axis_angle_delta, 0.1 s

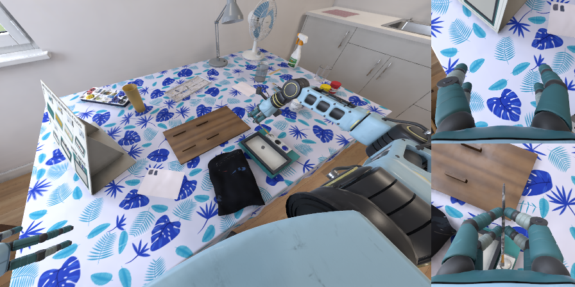R 508 -423 102, 46 27 -85, 50 -87 0, 0, tips 19 -7 130, 19 9 130, -19 8 130, -19 -9 131. L 351 360 122, 46 -21 -86, -42 -91 0, 112, tips 19 66 131, 19 -66 131, -19 -66 131, -19 66 131. Base. Head -26 52. Camera 120 -34 566, 55 -27 -79, -44 -90 0

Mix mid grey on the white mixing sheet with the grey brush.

right position: 0.2 -0.5 -0.9; rotation: -0.82 -0.27 -0.51 0.4; thumb: 0.0 1.1 -0.5; index: 0.0 -1.8 -0.9; middle: 0.0 -1.8 -0.9; ring: 0.0 1.8 -0.9
left position: 0.0 0.0 0.0
